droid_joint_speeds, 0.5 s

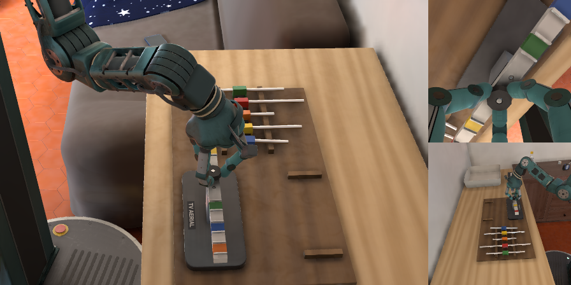R joints 30 13 103 29 -87 138, 460 -156 124, 0 0 -100, -95 -32 0, 22, tips 0 -19 150, 16 9 151, -17 10 151. Torso joints 813. Camera 596 -924 916, -13 72 -68, 98 20 2

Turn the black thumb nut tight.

[-0.16, -0.07, 0.10, -0.62, 0.26, 0.91, 0.96, 0.000, 0.000, 0.000, 0.000, 0.000, 0.000, 0.000, 0.000, 0.000, 0.000]
